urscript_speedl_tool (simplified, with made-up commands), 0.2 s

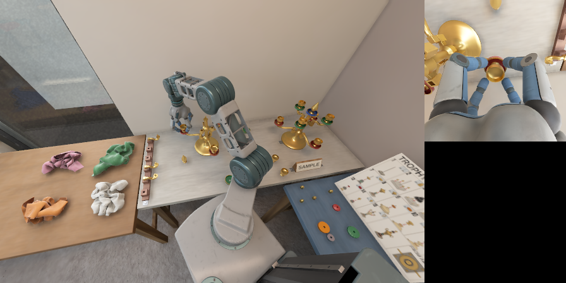R -168 613 615, 2 100 0, -72 2 70, 50, tips 0 -34 157, 35 0 158, 0 34 157, -34 0 158. Base. Head -33 51. Camera 1549, 0 77 63, 100 0 0

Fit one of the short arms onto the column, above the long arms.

speedl(in_tool([-0.001, -0.001, -0.024, 0.00, 0.00, 0.00]), a=5)
rq_move(175)
set_thumb([0.000, 0.000, 0.000])
set_index([0.000, 0.000, 0.000])
set_middle([0.000, 0.000, 0.000])
set_ring([0.000, 0.000, 0.000])
set_base([0.000, 0.000, 0.00])
set_head([0.00, 0.00])
